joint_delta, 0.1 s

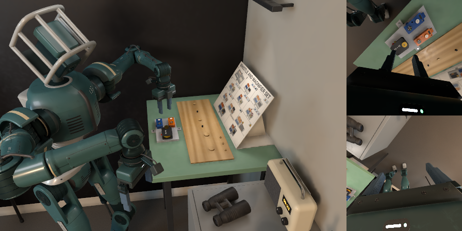R joints 110 43 -95 89 -75 99 -133, 495 -223 260, 0 0 -100, 0 -100 0, 110. L joints 84 100 -79 136 94 -93 -165, 269 378 150, 0 0 -100, 36 93 0, 45. Torso joints 459. Base. Camera 871 -718 904, -38 75 -54, 90 43 -4

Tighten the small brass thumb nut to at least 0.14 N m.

L506498513498514484501500 B500500500
